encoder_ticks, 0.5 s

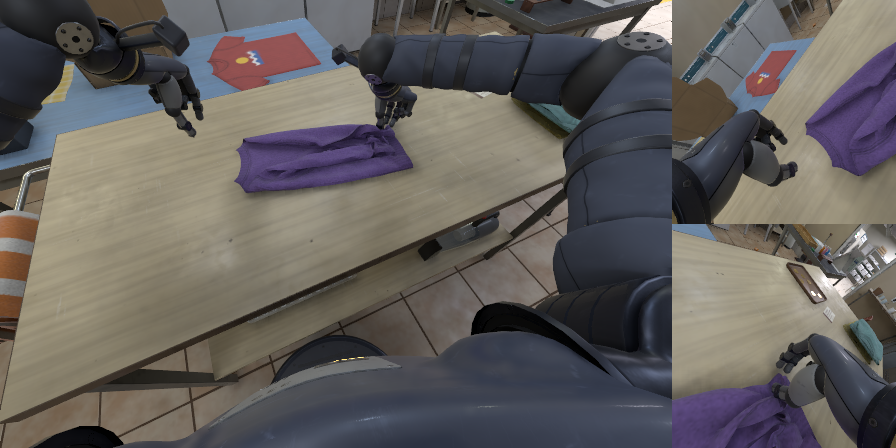R joints 97 41 -104 90 60 -90 105, 623 -285 884, 0 0 -100, 60 -80 0, 23, tips 15 28 124, 24 66 126, 6 66 125, -10 40 66, -22 40 59. L joints 82 39 -62 104 63 -87 43, 579 131 1002, 0 -1 -100, -96 27 0, 18, tips 15 -24 125, 15 -70 126, 7 -44 75, -10 -40 66, -22 -39 60. Torso joints 599. Base. Head -15 58. Camera 117 -18 1296, 51 -14 -85, -26 -97 0
3154,2512,865,3075,2725,1027,3240,23,15,28,124,24,66,126,6,66,125,-10,40,66,-22,40,59,2985,2494,1340,3230,2769,1062,2532,18,15,-24,125,15,-70,126,7,-44,75,-10,-40,66,-22,-39,60,599,0,0,2048,1878,2709

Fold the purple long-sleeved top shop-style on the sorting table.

3184,2561,880,3133,2726,1052,3150,23,15,29,124,24,66,126,6,66,125,-10,40,66,-21,40,59,2985,2493,1340,3230,2769,1062,2532,18,15,-24,125,15,-70,126,7,-44,75,-10,-40,66,-21,-39,59,599,0,0,2048,1878,2708
